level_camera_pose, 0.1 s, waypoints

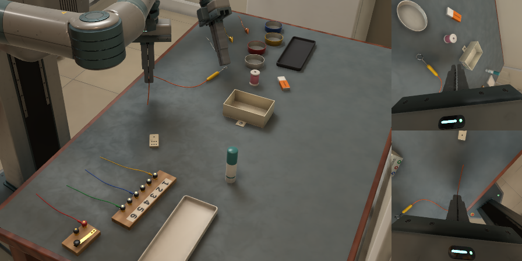R -120 807 1216, 0 100 -7, -100 0 -7, 1. L 94 788 1278, 23 77 -60, 37 -64 -67, 6. Camera 1653, 1 63 77, 100 -1 0
R470702554500600493400500493001 L524697570523577440537436433006

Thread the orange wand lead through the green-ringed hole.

R478704552504600493414500448002 L524697568522568430530427439010
